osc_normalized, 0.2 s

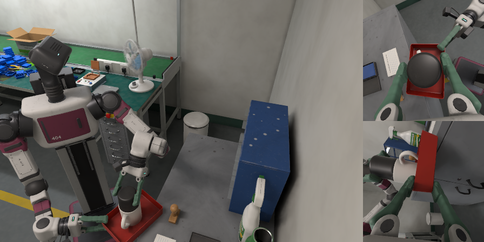R 478 43 880, 30 95 -11, -4 -10 -99, 36. L 495 142 1009, 37 -50 -79, -79 -61 1, 73. Camera 1044 89 1743, -71 35 -61, 44 90 0

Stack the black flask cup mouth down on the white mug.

[0.000, 0.000, 0.000, 0.000, 0.000, 0.000, 0.99, 0.002, 0.000, 0.000, 0.000, 0.000, 0.000, -0.75]
